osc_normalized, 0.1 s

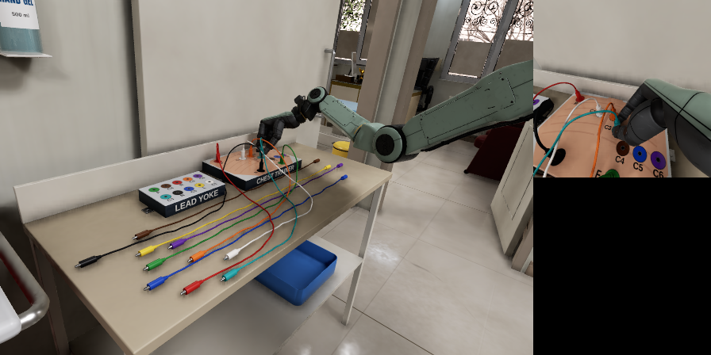R 796 164 67, -20 53 -83, 95 31 -3, 2, tips 20 38 149, 22 64 151, 8 54 76, -13 51 67. Base. Camera -114 749 424, 76 -52 -40, -53 -85 9

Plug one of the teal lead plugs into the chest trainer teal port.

[0.001, -0.001, -0.003, 0.000, 0.000, 0.000, 1.00, 0.002, 0.020, -0.009, 0.004, -0.019, -0.011, 0.000, 0.000, 0.000, 0.000, 0.000, 0.000, 0.000, 0.000, 0.000]
